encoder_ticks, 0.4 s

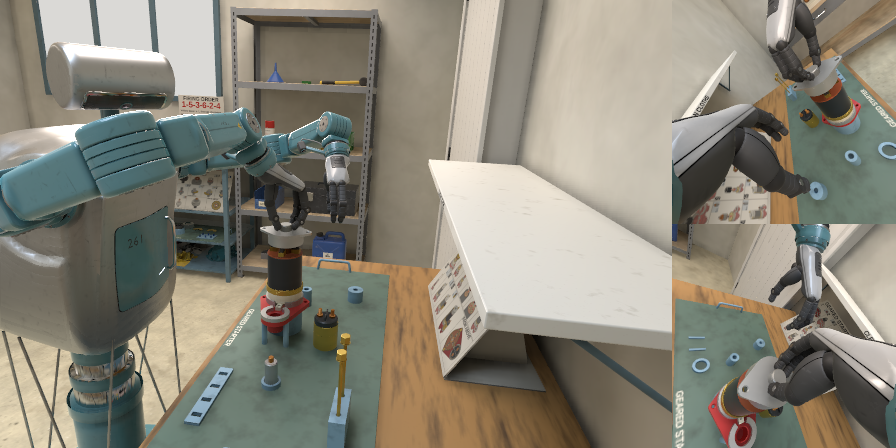R joints 122 23 -91 111 82 -67 55, 463 22 1056, 0 -1 -100, 77 64 0, 19, tips 16 30 124, 24 64 125, 6 64 125. L joints 102 46 -72 90 106 -75 -25, 545 171 1048, 1 0 -100, -34 94 0, 71, tips 16 -4 124, 24 -90 125, 7 -90 125. Torso joints 239. Base. Camera 689 -817 1327, -13 95 -30, 99 15 4
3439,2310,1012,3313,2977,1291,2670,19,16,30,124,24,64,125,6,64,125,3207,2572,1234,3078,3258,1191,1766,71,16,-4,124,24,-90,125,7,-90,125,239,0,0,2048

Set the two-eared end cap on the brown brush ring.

3435,2298,999,3320,2956,1281,2694,4,16,41,121,23,59,124,6,58,123,3208,2571,1234,3078,3258,1191,1766,71,15,-4,124,23,-89,125,7,-91,125,239,0,0,2048
